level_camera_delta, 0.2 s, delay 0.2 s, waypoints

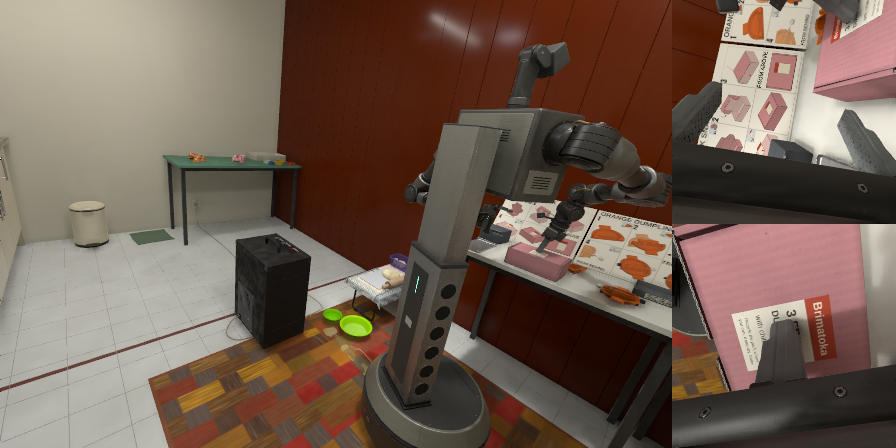R 976 422 1236, -16 97 20, 77 -1 64, 0. L 838 342 1329, 98 20 5, -19 97 -15, 110. Base. Camera 514, 4 31 95, 99 -12 0

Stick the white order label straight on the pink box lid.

R477498482500500500501 L500500500500501500500 B500500500
